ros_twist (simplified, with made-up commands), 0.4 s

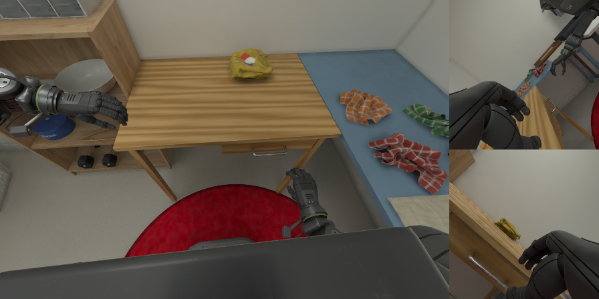R 317 -238 801, 66 -2 -75, 75 -2 66, 34, tips 13 16 105, 17 63 105, 3 63 105, -11 63 102, -23 65 92. L 451 245 982, 8 -43 -90, 5 90 -43, 31, tips 13 -18 104, 18 -61 105, 3 -61 105, -11 -61 102, -23 -63 91. Base. Head -6 57. Camera 120 -6 1331, 54 -5 -84, -10 -100 0

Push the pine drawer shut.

finished: true
